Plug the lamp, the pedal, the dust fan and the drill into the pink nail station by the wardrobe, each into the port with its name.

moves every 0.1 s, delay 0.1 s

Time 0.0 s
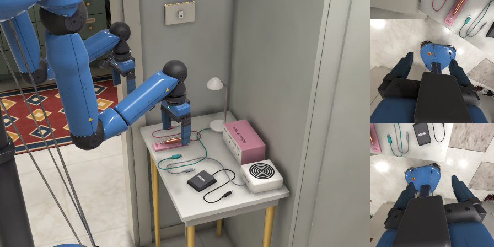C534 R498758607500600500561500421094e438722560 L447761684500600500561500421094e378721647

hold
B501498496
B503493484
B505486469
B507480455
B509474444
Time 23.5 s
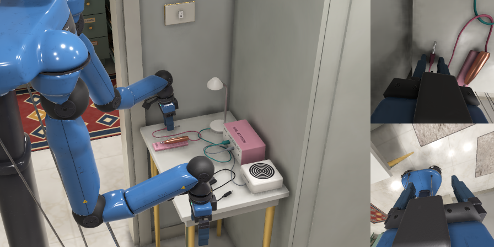C534 R518793535500600500520500402094e443757519 L486827717508600503532500405031e436750652

hold
hold
L499499500500500500469
hold
L500500500
hold
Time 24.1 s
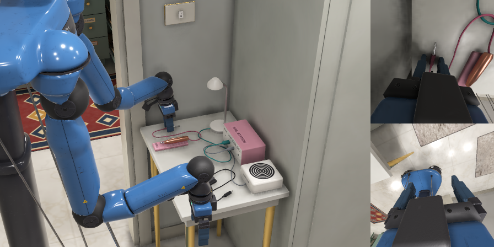C534 R518793535500600500520500402094e443757519 L486828717509600503532500405024e436750652

hold
hold
hold
hold
L502485497
L505470493
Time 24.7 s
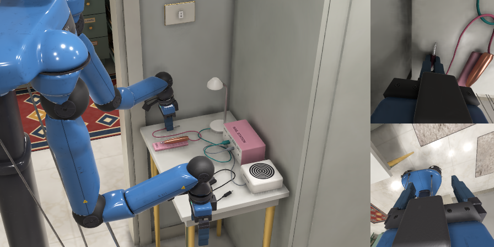C534 R518793535500600500520500402094e443757519 L486825717509600503532500405011e436751651

L511461486
L518459478
L525469469
L531483461499499501500
L534493457
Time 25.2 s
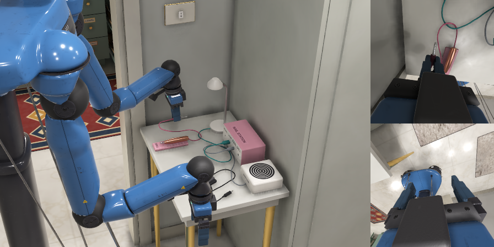C534 R518793535500600500520500402094e443757519 L498808703508600503533501406011e437752644

L535498456
L535499455
L534499456
L534499456500499499500
L535499456
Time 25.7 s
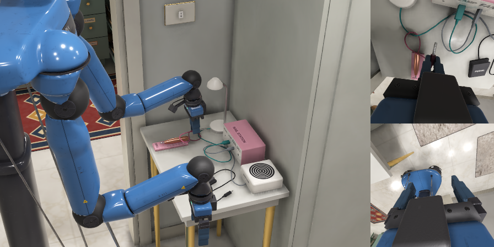C534 R518793535500600500520500402094e443757519 L517807679508600504534501406011e443752638

L535499456
L534501457
L535510463
L534520472
L525525486
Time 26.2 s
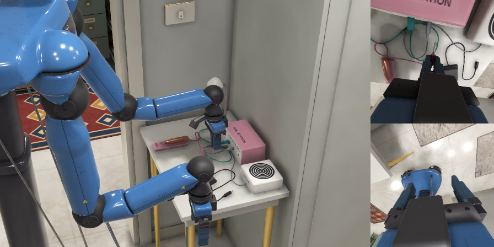C534 R518793535500600500520500402094e443757519 L537812658508600504534501406011e456747634

L516525498
L509518503
L504509503
L501504502
hold
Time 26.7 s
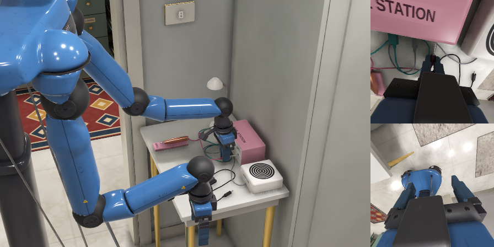C534 R518793535500600500520500402094e443757519 L542820658508600503534500406011e462743636

hold
hold
L500499500
L502499501
L504499501
L505499502
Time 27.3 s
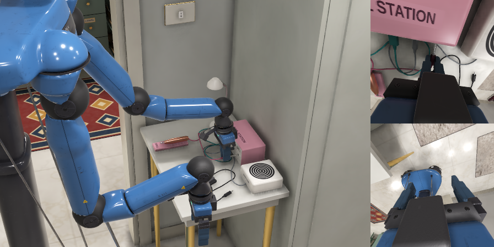C534 R518793535500600500520500402094e443757519 L543820659508600503534500406011e464743636

L505500502
L506500502
L506499502
L505499501
L505499501
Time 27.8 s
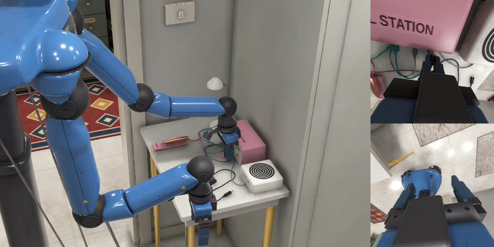C534 R518793535500600500520500402094e443757519 L546820660508600503534500406011e467740637

L506499502
L507500502500500499500
L508500503
L507500502
L507500502500500499500
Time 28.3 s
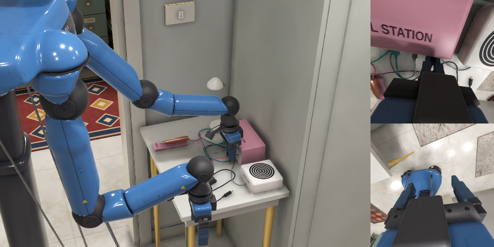C534 R518792535500600500520500402094e443757519 L548820660508600503534500406011e471737638

L508500503
L510500504
L512500504
L512500504
L509500503
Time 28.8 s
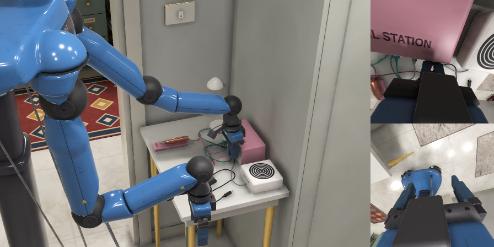C534 R518792535500600500520500402094e443757519 L551820661508600503534500406011e475734640

hold
hold
hold
L503499501
L500499500
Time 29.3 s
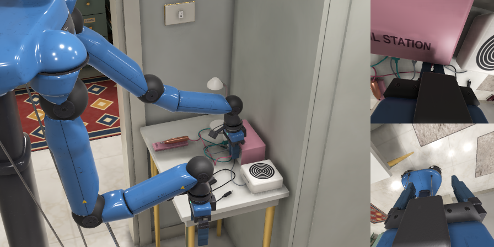C534 R518793535500600500520500402094e443757519 L551820661508600503534500406011e474734640

L499499499
L499499499
hold
hold
L499499500500500500500
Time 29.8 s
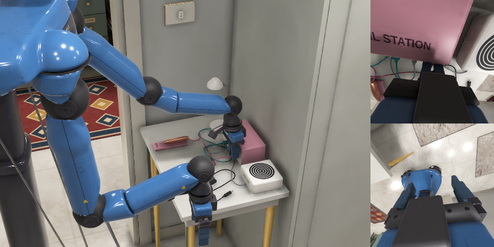C534 R518793535500600500520500402094e443757519 L551820661509600503534500406011e473735639

hold
hold
L499499499500500500520
hold
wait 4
L499498500
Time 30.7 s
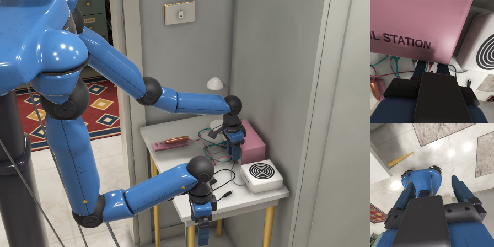C534 R518793535500600500520500402094e443757519 L551820661509600503534500406031e473735639

L497488499
L494477495500499500500
L491473482500496500500
L489475469500492500500
L490486459500489501500
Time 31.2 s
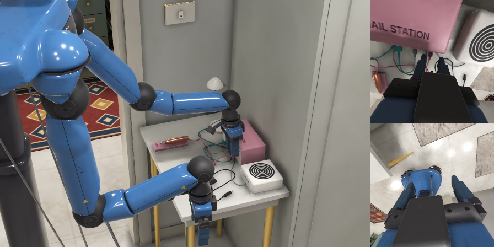C534 R518793535500600500520500402094e443757519 L548810656509600504538500408031e465742634

L491497452500487501500
L492502449500486500500
L493503450499486500500
L493506451499487500500
L492511454500488501500
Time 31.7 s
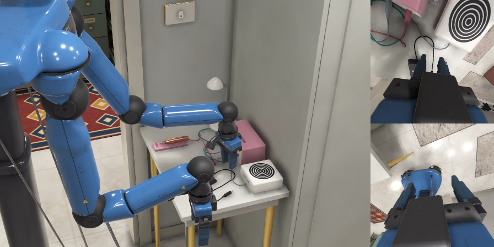C534 R518793535500600500520500402094e443757519 L544809629507600505560500420031e460746623

L493516465
L496517477499498500500
L498514488
L499508494
L499503497
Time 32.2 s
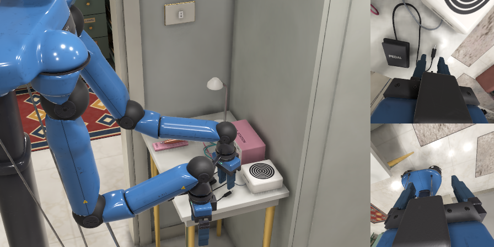C534 R518793535500600500520500402094e443757519 L542817615506600506567500426031e460746619

L499502498
hold
hold
hold
L500511500
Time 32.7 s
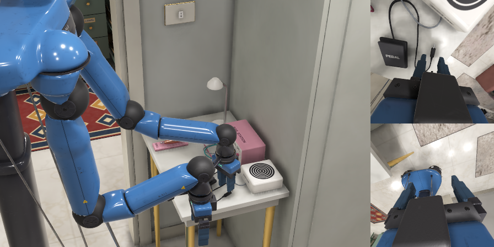C534 R518793535500600500520500402094e443757519 L542818614506600506567500425031e460746619

L501522500
L501521500
L501515500500501499500
L501509500
L500505500500500500500
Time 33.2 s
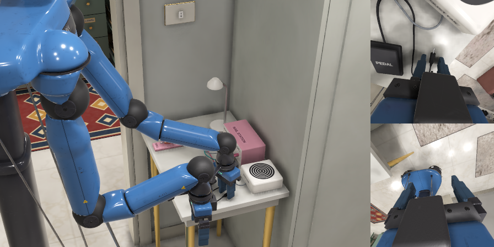C534 R518793535500600500520500402094e443757519 L542827614507600506566500425031e463744618

hold
hold
L500500500500500500469
hold
hold
hold
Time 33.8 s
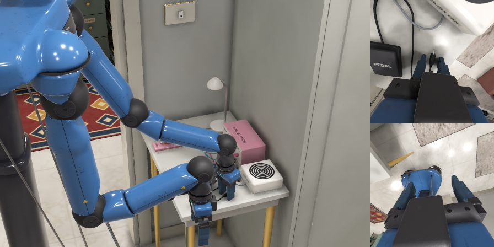C534 R518793535500600500520500402094e443757519 L542828614506600506566500425022e463744618

hold
hold
hold
hold
L499486503
L499471508
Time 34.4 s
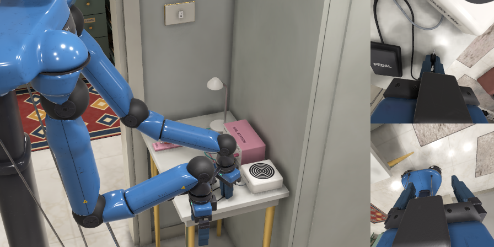C534 R518793535500600500520500402094e443757519 L542825615507600506566500425011e462744619

L498462516
L497459526500501500500
L494468538500504500500
L492482547501508501500
L492492553501509501500
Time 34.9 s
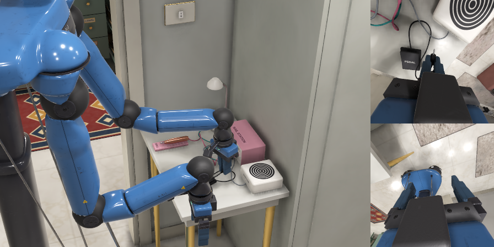C534 R518793535500600500520500402094e443757519 L540808631507600505561500421011e456748625

L492497554500508500500
L491499554500508500500
L491499553501508500500
L491498553501508500500
L491498554501508500500
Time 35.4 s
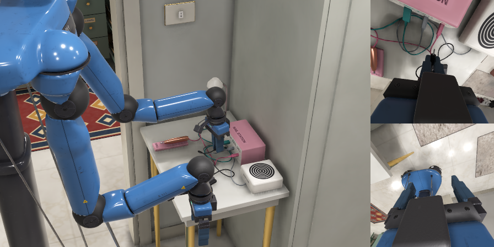C534 R518793535500600500520500402094e443757519 L534807661508600504548500412011e453748635

L492499553500508500500
L493502552500508500500
L498512548501507500500
L504522540501506500500
L509525525
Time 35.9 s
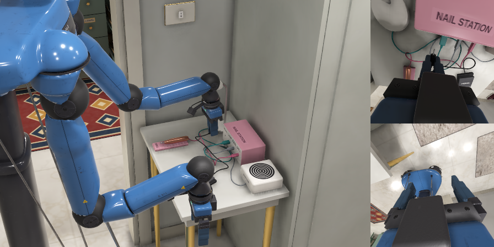C534 R518793535500600500520500402094e443757519 L532812688508600502535499406011e458743647

L510524510
L508517502
L504508500
L501503499
L500500500500500500500
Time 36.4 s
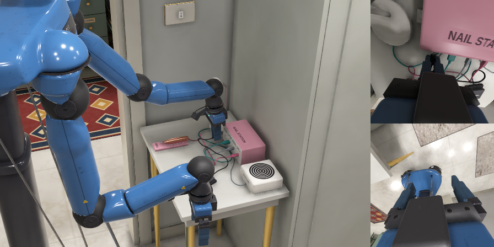C534 R518793535500600500520500402094e443757519 L535820691508600503534500406011e464739651

hold
L500500500
hold
L502500500
L504499500
